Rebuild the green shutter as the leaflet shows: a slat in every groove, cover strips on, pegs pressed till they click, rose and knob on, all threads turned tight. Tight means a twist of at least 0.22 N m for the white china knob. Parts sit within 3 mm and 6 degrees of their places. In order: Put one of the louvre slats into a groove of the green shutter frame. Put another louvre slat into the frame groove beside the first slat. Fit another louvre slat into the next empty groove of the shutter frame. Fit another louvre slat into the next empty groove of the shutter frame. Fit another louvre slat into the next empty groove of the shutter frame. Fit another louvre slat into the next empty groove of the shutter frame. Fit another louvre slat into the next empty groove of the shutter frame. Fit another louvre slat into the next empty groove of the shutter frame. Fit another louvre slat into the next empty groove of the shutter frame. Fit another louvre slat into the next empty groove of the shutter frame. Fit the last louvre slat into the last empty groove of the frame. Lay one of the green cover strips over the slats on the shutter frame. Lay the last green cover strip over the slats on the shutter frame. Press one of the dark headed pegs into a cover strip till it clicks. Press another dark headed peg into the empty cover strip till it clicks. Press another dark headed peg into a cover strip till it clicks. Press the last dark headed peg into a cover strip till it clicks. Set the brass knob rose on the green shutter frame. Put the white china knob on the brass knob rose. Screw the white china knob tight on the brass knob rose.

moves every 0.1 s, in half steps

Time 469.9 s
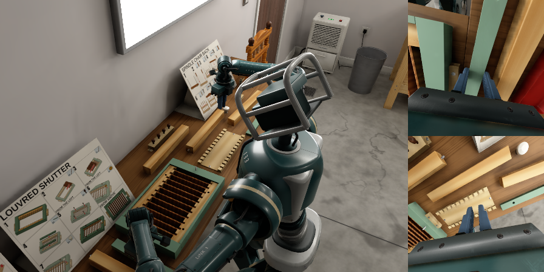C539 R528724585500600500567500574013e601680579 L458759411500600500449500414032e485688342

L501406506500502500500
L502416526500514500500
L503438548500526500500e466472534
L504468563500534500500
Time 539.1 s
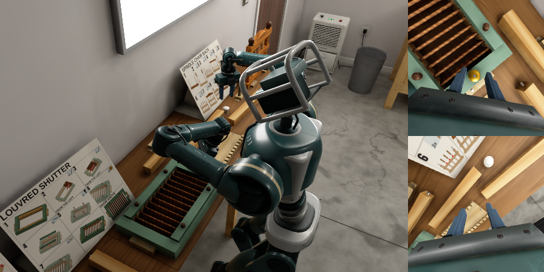C539 R534725608500600500590500543045e608680599 L498748512453588490479500598043e475678465

R502504508500536500500 L487416484501502497500
R500506509500538500500 L469434458501506493500
R499506507500538500500 L450464431499510489500
R501506506500536500500 L441484418498512488500
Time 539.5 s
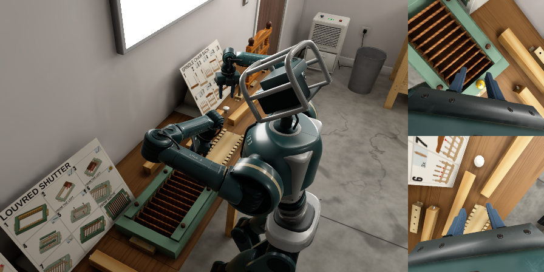C539 R534726609500600500599500516045e608680599 L490736501458591493485501599043e469670450

R502506508500536500500 L440488416500512487500
R502506508500538500500 L441488418500512487500
R500504509500538500500 L440486416497512486500
R500504509500536500500 L440488416497510486500
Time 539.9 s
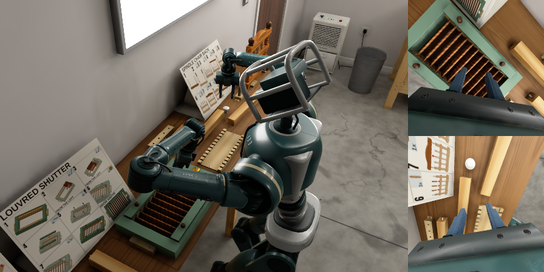C539 R535728611501600500599499487045e608681599 L477733483468595496494502600043e463671421

R502506508500538500500e502496499 L439488414500510487500
R501506506500538500500e504492498 L439486414500512487500
R501504506500538500500 L439486414498512488500
R502506508500536500500 L440488416498512488500
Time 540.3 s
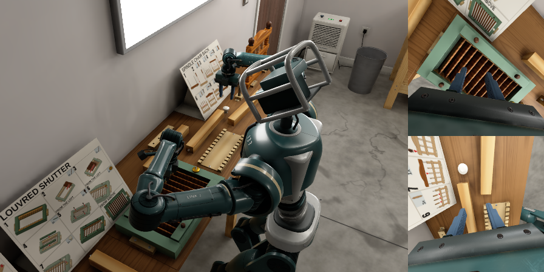C539 R535729613501600500591499460045e608680599 L465730464478597499503502600043e468675393

R502508508500536500500 L440486416498512488500
R502506508500538500500 L442486415497512486500
R500504509500538500500 L442486415497512486500
R500504509500538500500 L439488414500512487500
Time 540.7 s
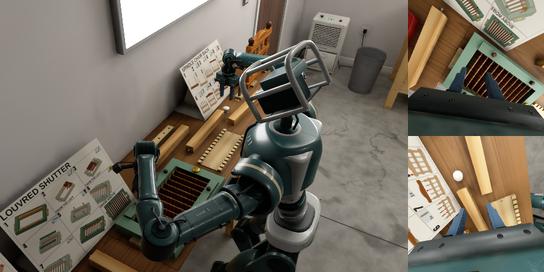C539 R535730615500600500576499435045e608680599 L452727446489599500512502599043e478680375

R502506508500536500500 L440488416500512487500e534508457
R502506508500536500500 L444488419498512488500
R502506508500538500500 L450488427497510490500
R500506509500538500500 L460490440498508492500
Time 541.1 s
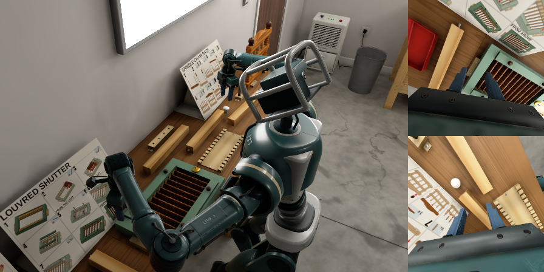C539 R535731616500600499555499416045e608681599 L441724428498600500520500598043e484682367

R502506508500538500500 L472492458499506494500
R502506508500536500500 L485496481
R502506508500538500500
R500506509500538500500 L500500500
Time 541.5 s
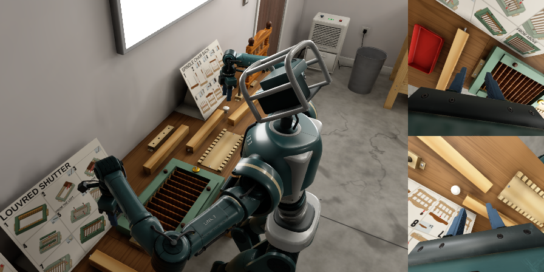C539 R536733618500600499529499404045e608681599 L438724424500600500522500598043e485682366

R500506509500536500500
R501506506500536500500
R501504506501538502500
R502504508501538502500
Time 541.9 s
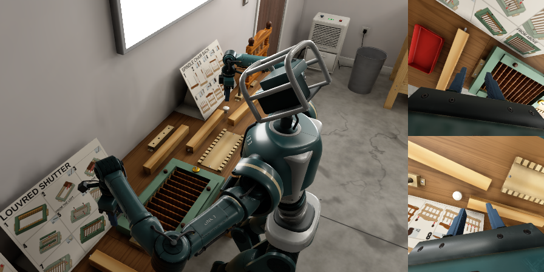C539 R536734620500600500500500400045e608682599 L438724424500600500522500598043e485682366

R502506508500538500500
R500506509499538498500e496494500
R500506509500536500500e496490500
R502504508500536500500e500498500
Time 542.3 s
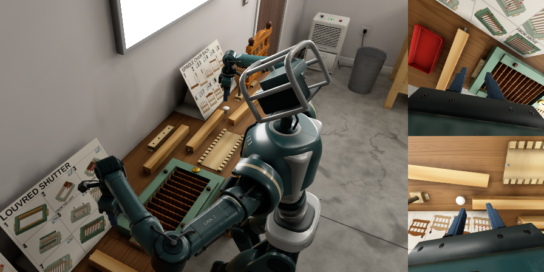C539 R536735622500600500472500404045e607681599 L438724424500600500522500598043e485682366

R502504508500536500500e500502500
R502506508500538500500
R499506507500538500500
R501506506500538500500
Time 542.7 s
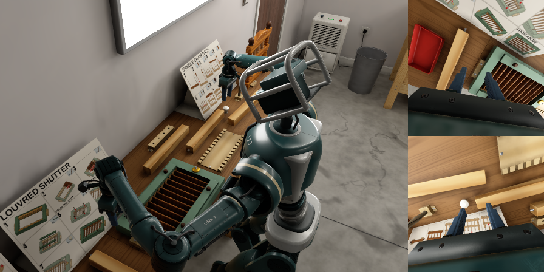C539 R536736623500600500446500416045e607681599 L438724424500600500522500598043e485682366

R502506508500536500500
R502506508500536500500
R500506509500538500500
R500506509500538500500
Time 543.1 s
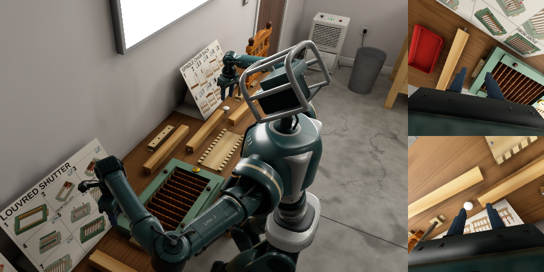C539 R537738625500600500424500435045e607682599 L438724424500600500522500598043e485682366

R502504508500536500500
R501504506500536500500
R501506506500538500500
R500506509500538500500
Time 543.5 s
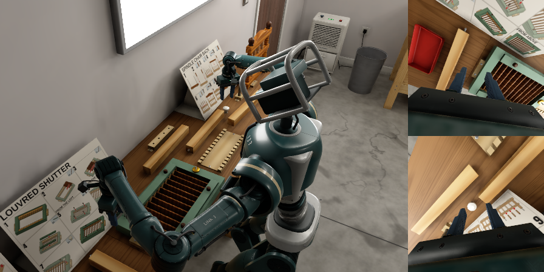C539 R537739627500600500409500459045e607682600 L438724424500600500522500598043e485682366

R500506509500536500500
R502506508500538500500
R502506508500538500500
R502506508500538500500e500496500
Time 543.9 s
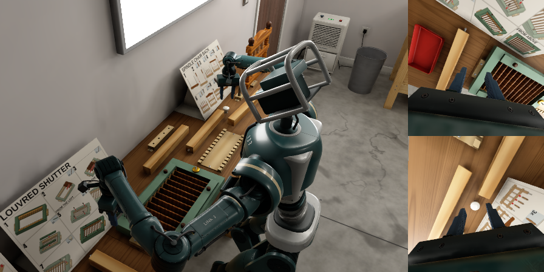C539 R537740629500600500401500483045e606682600 L438724424500600500522500598043e485682366

R501506506500536500500e496490500
R502506508500536500500
R500504509500538500500
R502504508500538500500
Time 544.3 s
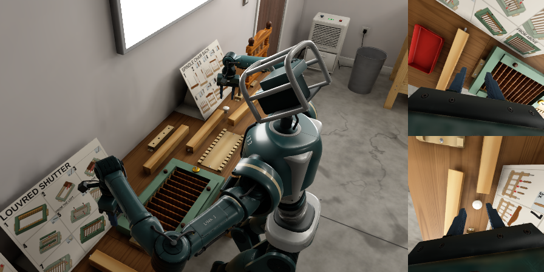C539 R537741630500600500401500515045e605681600 L438724424500600500522500598043e485682366

R502506508500538500500
R502506508500538500500
R500506509500536500500
R500506509500536500500
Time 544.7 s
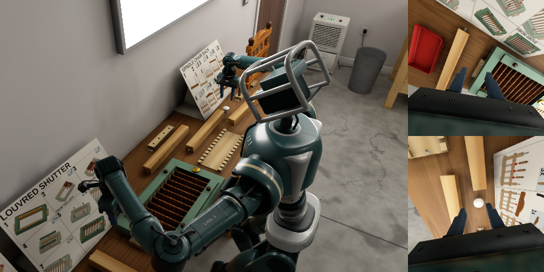C539 R538743632500600500409500542045e605682600 L438724424500600500522500598043e485682366

R502506508500538500500
R501504506500538500500
R501504506500536500500
R500506509500538500500
